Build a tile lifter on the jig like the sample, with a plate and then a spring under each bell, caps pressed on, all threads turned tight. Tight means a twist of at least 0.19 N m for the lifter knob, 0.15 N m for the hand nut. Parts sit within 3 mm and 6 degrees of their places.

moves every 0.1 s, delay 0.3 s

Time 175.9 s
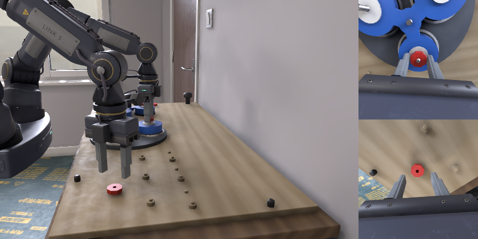C514 R465564400500600500589500455054e402458404 L473562503500600500512500599033e400473503

L499500501500524500500
L499500501500544500500
L499500501500553500500
L499500501500556500500
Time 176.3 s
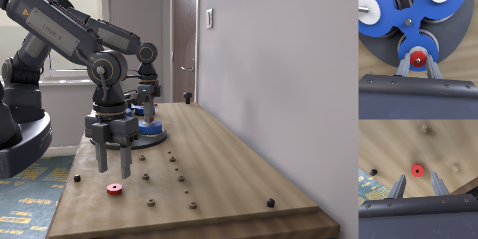C514 R465564400500600500589500455054e402458404 L473562503500600500527500596033e401472504

L499500501500557500500
L499500501500556500500
L499500501500557500500
L499500501500557500500
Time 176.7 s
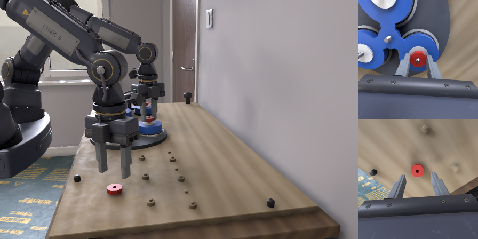C514 R465564400500600500589500455054e402458404 L473562503500600500588500547033e402470511

L499500501500556500500
L499500501500555500500
L499500501500555500500
L499500501500555500500
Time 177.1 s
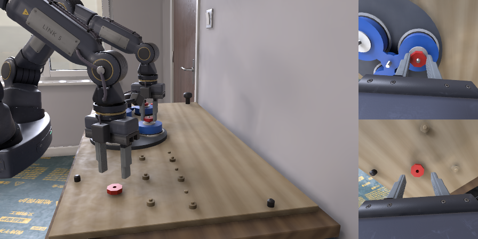C514 R465564400500600500589500455054e402458404 L473562503500600500594500465033e404469518

L499500501500556500500
L499500501500557500500
L499500501500556500500
L499500501500555500500
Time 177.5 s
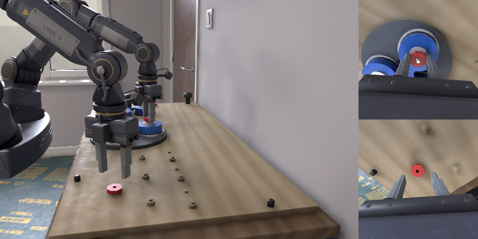C514 R465564400500600500589500455054e402458404 L473562503500600500527500404033e406469526

L499500501500556500500
L499500501499556500500
L499500501500556500500
L499500500500556500500
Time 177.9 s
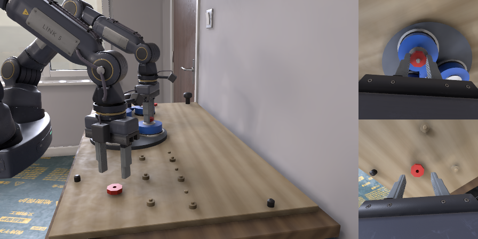C514 R465564400500600500589500455054e402458404 L473562503500600500456500410033e409470532

L499500500499556500500
L499500500500557500500
L499500501500555500500
L499500501500557500500
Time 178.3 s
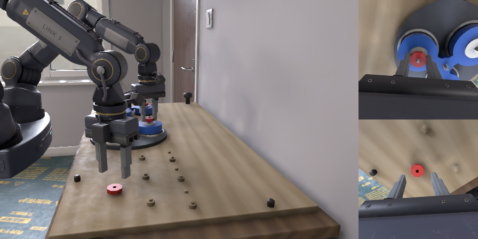C514 R465564400500600500589500455054e402458404 L473562503500600500402500483033e411472539

L499500501500557500500
L499500501500555500500
L499500501500555500500
L499500501500555500500
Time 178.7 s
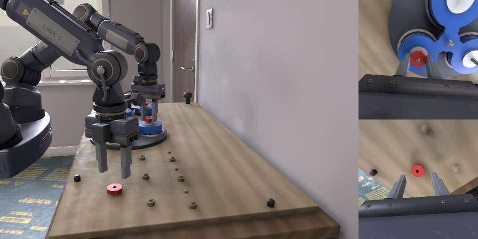C514 R465564400500600500589500455054e402458404 L473562503500600500416500554033e413475544

L499500501500557500500
L499500501500553500500
L499500501500533500500
L499500501500512500500
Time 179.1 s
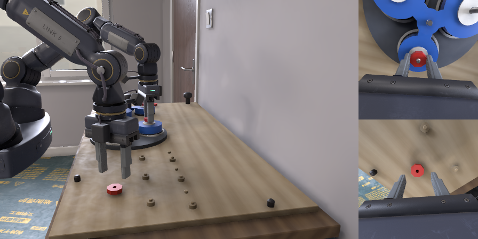C514 R465564400500600500589500455054e402458404 L473562503500600500482500598033e415478549

hold
hold
L499500501500500500511
hold
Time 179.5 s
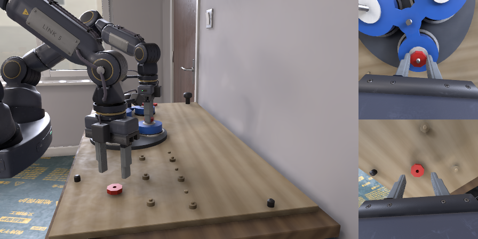C514 R465564400500600500589500455054e402458404 L473562503500600500512500599033e415479550

hold
L499499500
L498498500500496500500
L498499500500477500500
L499499501500456500500
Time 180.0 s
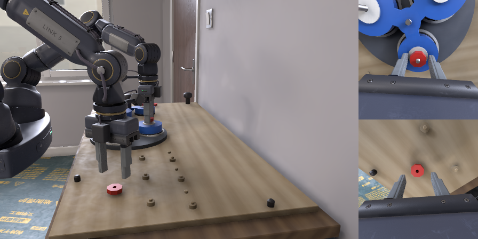C514 R465564400500600500589500455054e402458404 L473562503500600500512500599044e415480550

L499499501500446500500
L499499500500444500500
L499499500500444500500
L499499501500444500500
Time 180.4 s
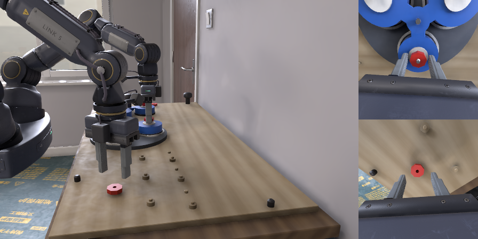C514 R465564400500600500589500455054e402458404 L473562503500600500459500591044e414477547

L499499501500444500500
L499499501500444500500
L499499500500443500500
L498499500500444500500
